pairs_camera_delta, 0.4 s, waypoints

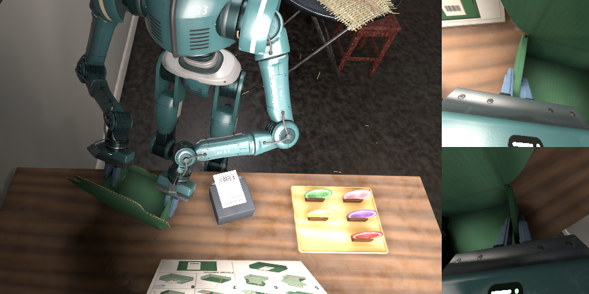R -357 111 953, -26 90 35, -93 -34 18, 14. L -165 204 931, -29 88 36, -91 -37 17, 9. Base. Camera 939, 5 -51 -86

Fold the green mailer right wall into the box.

R: position x=-8 y=+1 z=+4 rotation rx=+0.8 ry=-0.9 rz=+1.5 grip=-6 | L: position x=+2 y=+3 z=+5 rotation rx=-0.7 ry=+0.0 rz=+0.5 grip=-4 | base forward=+0 left=+0 turn_left=+0.0
